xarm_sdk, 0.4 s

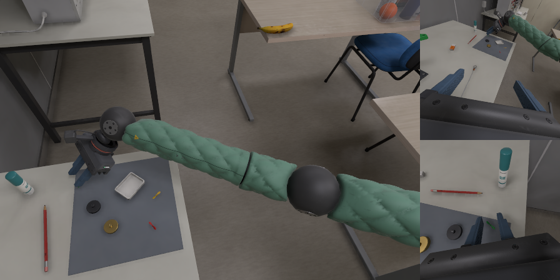R 1176 -47 39, 39 61 -69, 89 -45 11, 31. L 628 237 200, 75 -46 -47, -54 -84 -4, 110. Camera 725 120 696, 22 -56 -80, -90 -44 6
right.set_servo_cartesian([1176.0, -46.9, 39.3, 171.3, -45.8, 69.2])
right.set_gripper_position(239)
left.set_servo_cartesian([627.7, 236.6, 199.8, -175.1, -61.7, -37.3])
left.set_gripper_position(850)

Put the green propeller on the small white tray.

right.set_servo_cartesian([1175.4, -46.8, 21.6, 171.5, -45.6, 69.1])
right.set_gripper_position(176)
left.set_servo_cartesian([628.0, 236.6, 199.6, -174.9, -61.7, -37.4])
